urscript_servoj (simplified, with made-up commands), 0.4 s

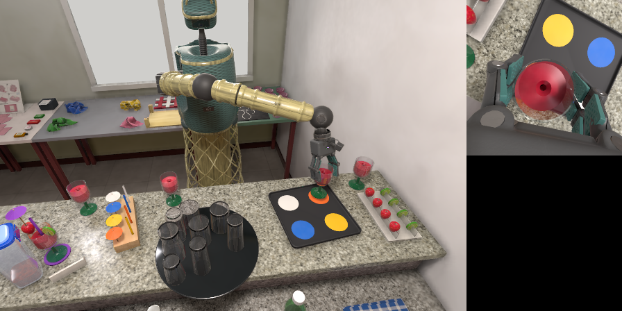R joints 110 -21 68 51 -75 -68 55, 828 444 1239, 37 10 -93, 26 -97 0, 71. Torso joints 808. Base. Camera 1573 9 1954, -79 7 -61, 11 99 -2
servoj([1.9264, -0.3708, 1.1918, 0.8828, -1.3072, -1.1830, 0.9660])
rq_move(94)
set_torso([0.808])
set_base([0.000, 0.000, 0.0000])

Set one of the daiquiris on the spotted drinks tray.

servoj([1.9080, -0.3772, 1.2110, 0.8667, -1.3387, -1.1903, 0.9671])
rq_move(112)
set_base([0.000, 0.000, 0.0002])
